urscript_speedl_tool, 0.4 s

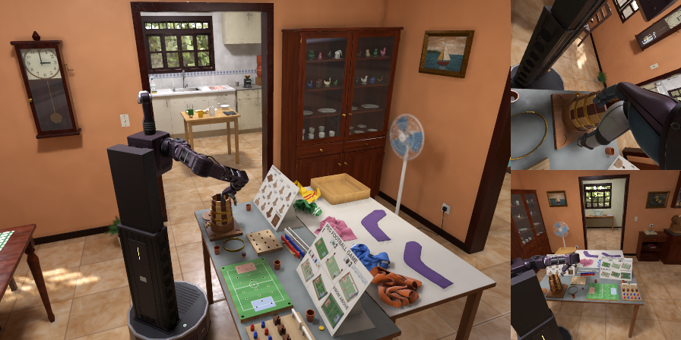R -156 870 1654, 9 98 17, -87 0 48, 61, tips 13 2 105, 20 76 106, 5 76 105, -8 33 55, -18 33 50. Base. Camera 1127, -1 38 93, 100 2 0

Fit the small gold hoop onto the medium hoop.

speedl(in_tool([0.055, -0.092, 0.006, 0.09, -0.04, 0.39]), a=5)
rq_move(62)
set_thumb([0.000, 0.000, 0.000])
set_index([0.000, 0.000, 0.000])
set_middle([0.000, 0.000, 0.000])
set_ring([0.000, 0.000, 0.000])
set_little([0.000, 0.000, 0.000])
set_base([0.000, 0.000, 0.000])
